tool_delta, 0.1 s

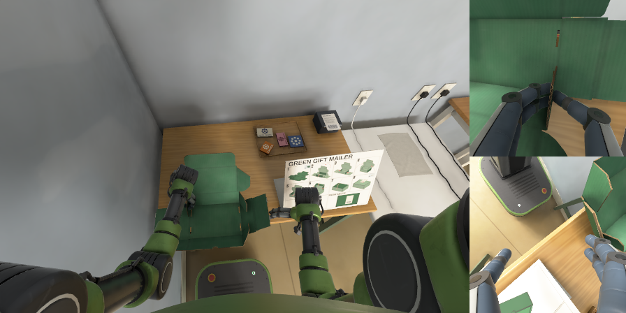R 212 942 235, -43 91 1, -85 -40 34, 115, tips 0 -67 145, 12 65 147, -12 66 147. L -208 958 311, 19 97 -14, -98 19 -7, 0, tips 0 13 141, 12 0 144, -12 0 143. Base. Camera 1023, 0 86 51, 100 0 0

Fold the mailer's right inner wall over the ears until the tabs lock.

R521527504497497512501t500500500i500501500m500500500 L501501506500501500500t500481492i500516491m500515492 B500500500
